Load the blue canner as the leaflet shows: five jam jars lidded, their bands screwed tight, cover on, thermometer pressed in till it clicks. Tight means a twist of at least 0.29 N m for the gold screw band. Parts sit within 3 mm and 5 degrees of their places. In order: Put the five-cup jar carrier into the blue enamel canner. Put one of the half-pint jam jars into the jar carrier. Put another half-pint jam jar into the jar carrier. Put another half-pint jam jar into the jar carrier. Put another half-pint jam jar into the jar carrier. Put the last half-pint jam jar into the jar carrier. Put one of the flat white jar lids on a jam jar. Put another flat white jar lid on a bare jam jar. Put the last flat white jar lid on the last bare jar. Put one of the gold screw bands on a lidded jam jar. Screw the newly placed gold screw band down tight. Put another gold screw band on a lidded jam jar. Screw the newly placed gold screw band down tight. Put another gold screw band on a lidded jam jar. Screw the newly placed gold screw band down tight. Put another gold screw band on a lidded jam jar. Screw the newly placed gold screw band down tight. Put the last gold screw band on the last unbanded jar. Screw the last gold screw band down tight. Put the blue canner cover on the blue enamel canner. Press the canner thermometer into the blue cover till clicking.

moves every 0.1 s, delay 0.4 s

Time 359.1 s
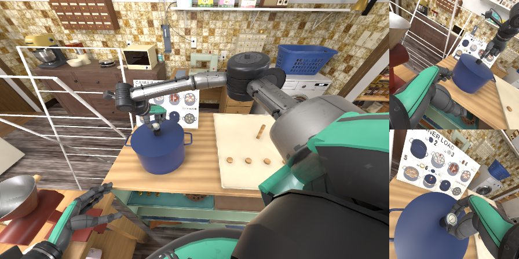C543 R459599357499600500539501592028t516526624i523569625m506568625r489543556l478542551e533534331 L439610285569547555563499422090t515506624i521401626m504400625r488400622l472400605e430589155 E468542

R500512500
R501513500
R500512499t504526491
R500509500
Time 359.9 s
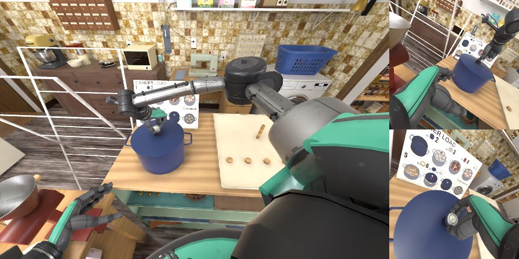C543 R458603357499600500539500592027t513526624i524568625m507568624r489543556l478542551e532536331 L439610285569547555563499422090t515506624i521401626m504400625r488400622l472400605e430589155 E468542

R501499500
R500497499t505526492
hold
Rt505523493i498487497m499491497
Rt505525492i498486496m499490496
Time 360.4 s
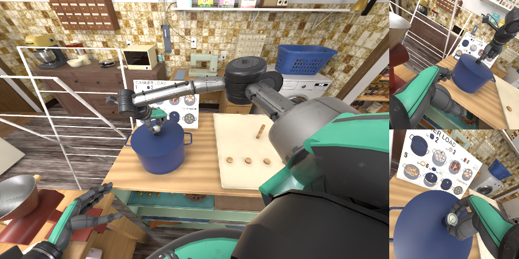C543 R458603357499600500538500592027t514526624i524568625m507568624r489543556l478542551e533535331 L439610285569547555563499422090t515506624i521401626m504400625r488400622l472400605e430589155 E468542

Rt505527491i497485496m499489496
R500498500
Rt504526491m500489496
Rt503520494i499488497m500492497
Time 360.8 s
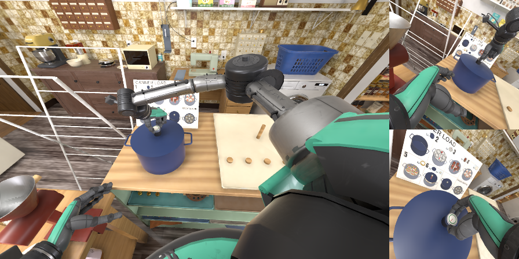C543 R458603357499600500538501592027t514526624i524568625m507568624r489543556l478542551e533535331 L439610285569547555563499422090t515506624i521401626m504400625r488400622l472400605e430589155 E468542

Rt501507499i500496499m500497499
Rt500499500i500501500m500501500
Rt500499500
Rt500499500i500502500m500502500
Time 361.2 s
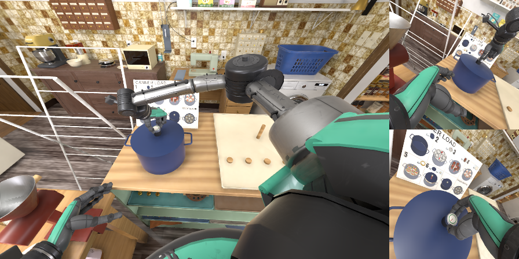C543 R458603357499600500538501592028t515525624i524569625m506568624r489543556l478542551e533535331 L439610285569547555563499422090t515506624i521401626m504400625r488400622l472400605e430589155 E468542

Rt500498500i500502500m500502500
Rt500494500i500506500m500506500r500499501l500499501
Ri500504500l500500503
Rr500498506l500499503
Rt501499500m501501501r500499504l501498506
R501498500r500499507
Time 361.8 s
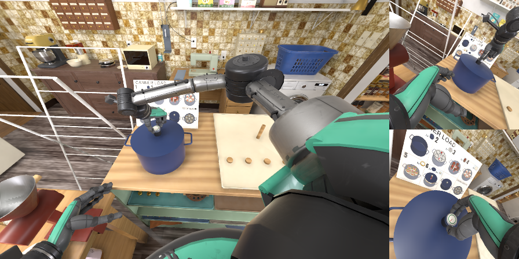C543 R458602357499600500539501592033t514523624i524571626m506571624r489543556l478542551e533534331 L439610285569547555563499422090t515506624i521401626m504400625r488400622l472400605e430589155 E468542

R501491500l500500503
R501482500r500499504l500500502
R502470498r500500502
R506461495
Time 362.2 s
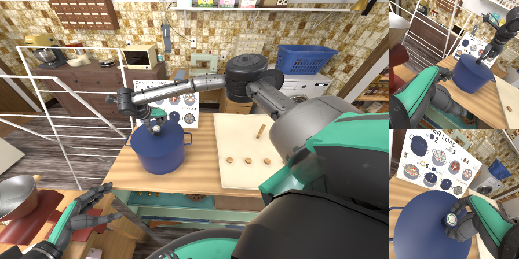C543 R458602357499600500539501592043t515518624i524575626m506576625r490541560l478540555e533534331 L439610285569547555563499422090t515506624i521401626m504400625r488400622l472400605e430589155 E468542

R520460487r500500501l501500501e523480501
R535466478e535481501
R547476471e545485500
R550484469e547485497
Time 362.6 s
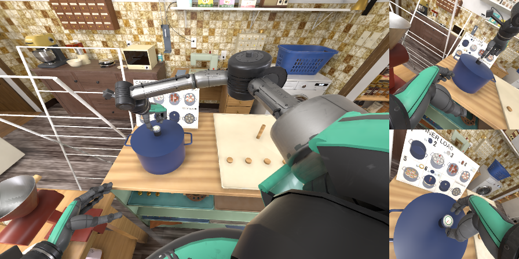C543 R459596357499600500539501592042t515518624i524575626m507576626r490540565l478539559e534532331 L439610285569547555563499422090t515506624i521401626m504400625r488400622l472400605e430589155 E468542

R546489472e541485494
R538492476e534487493
R527495482e525487493
R517496488e516491495
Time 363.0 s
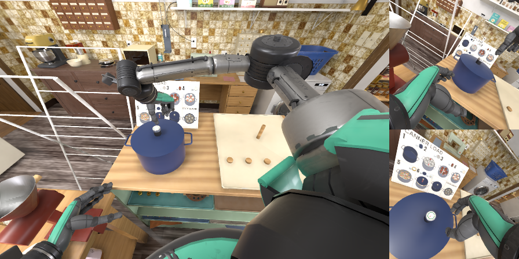C543 R471582349498600500538500592042t515518624i524575626m507576626r490540566l479539559e547525331 L439610285569547555563499422090t515506624i521401626m504400625r488400622l472400605e430589155 E468542

R509498495e508495497
Re502499499
hold
hold
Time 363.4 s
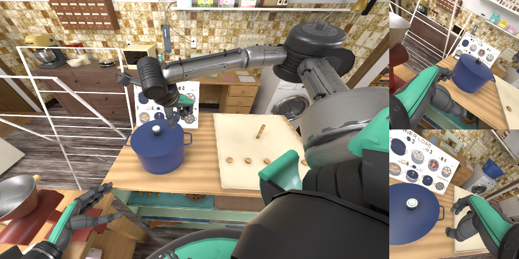C543 R487578339498600500538500592042t515518624i524575626m507576626r490540566l479539559e561519328 L439610285569547555563499422090t515506624i521401626m504400625r488400622l472400605e430589155 E468542

hold
R500500499
hold
hold
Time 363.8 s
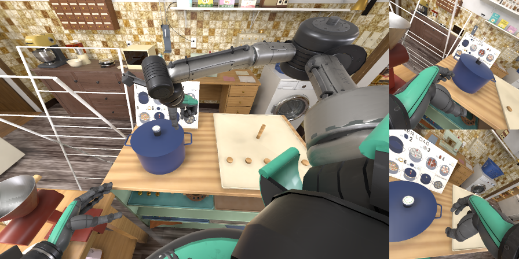C543 R489577338499600500539501592042t515518624i524575626m507576626r490540566l479539559e563518328 L439610285569547555563499422090t515506624i521401626m504400625r488400622l472400605e430589155 E468542

hold
hold
hold
R500500500
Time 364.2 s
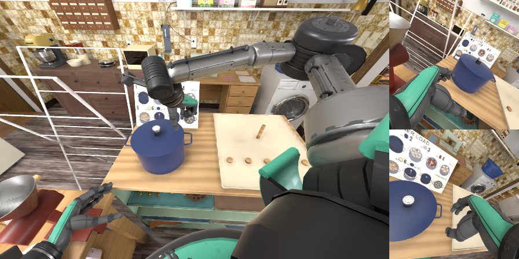C543 R489577338499600500539501592042t515518624i524575626m507576626r490540566l479539559e563518328 L439610285569547555563499422090t515506624i521401626m504400625r488400622l472400605e430589155 E468542

hold
hold
hold
hold
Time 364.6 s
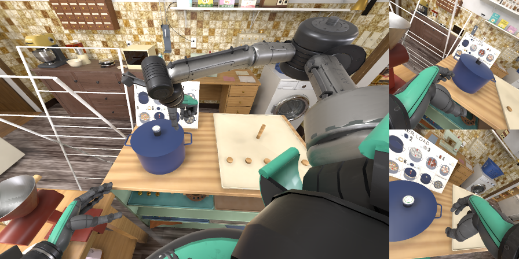C543 R489577338499600500539501592042t515518624i524575626m507576626r490540566l479539559e563518328 L439610285569547555563499422090t515506624i521401626m504400625r488400622l472400605e430589155 E468542

hold
hold
hold
hold
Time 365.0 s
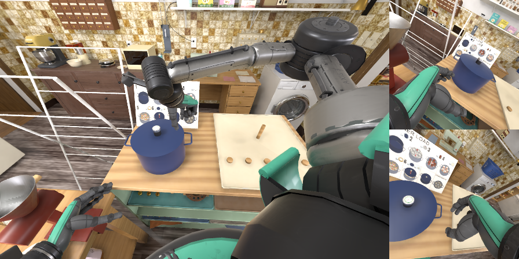C543 R489577338499600500539501592042t515518624i524575626m507576626r490540566l479539559e563518328 L439610285569547555563499422090t515506624i521401626m504400625r488400622l472400605e430589155 E468542

done
